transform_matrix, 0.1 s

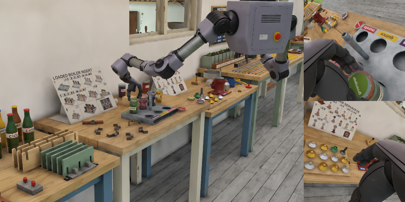R 496 -330 317, 6 0 -100, 100 0 6, 96, tips 15 -12 123, 26 105 124, 5 106 125, -16 106 122, -40 102 103. L 472 480 130, 1 1 -100, -26 96 1, 57, tips 15 -9 125, 24 -80 126, 5 -82 125, -12 -43 56, -28 -40 51. Base. Camera -1447 1308 709, 86 -42 -28, -44 -90 2
right matrix: 0.000 0.998 0.063 0.496 1.000 0.000 0.002 -0.330 0.002 0.063 -0.998 0.317; gripper: 0.096; thumb: 0.015 -0.012 0.123; index: 0.026 0.105 0.124; middle: 0.005 0.106 0.125; ring: -0.016 0.106 0.122; little: -0.040 0.102 0.103
left matrix: -0.965 -0.263 0.005 0.472 -0.263 0.965 0.010 0.480 -0.008 0.008 -1.000 0.130; gripper: 0.057; thumb: 0.015 -0.009 0.125; index: 0.024 -0.080 0.126; middle: 0.005 -0.082 0.125; ring: -0.012 -0.043 0.056; little: -0.028 -0.040 0.051
base: 0.000 0.000 0.000

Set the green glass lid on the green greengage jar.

right matrix: 0.000 0.998 0.063 0.496 1.000 0.000 0.002 -0.329 0.002 0.063 -0.998 0.317
left matrix: -0.966 -0.255 0.042 0.454 -0.254 0.967 0.016 0.476 -0.045 0.005 -0.999 0.142; gripper: 0.071; thumb: 0.015 -0.004 0.124; index: 0.025 -0.091 0.125; middle: 0.005 -0.092 0.125; ring: -0.012 -0.040 0.063; little: -0.027 -0.038 0.056
